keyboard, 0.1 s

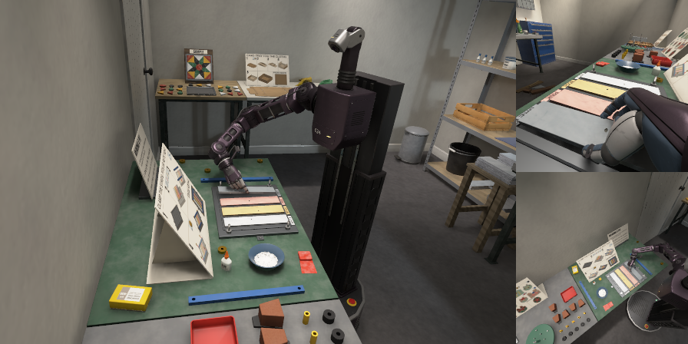R 0 725 1244, 59 80 3, 20 -11 -97, 28, tips 14 13 105, 12 69 105, 5 38 53, -9 36 47, -18 35 43. Base. Camera 765, 3 46 89, 100 -7 0

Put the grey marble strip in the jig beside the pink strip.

> f2 x15
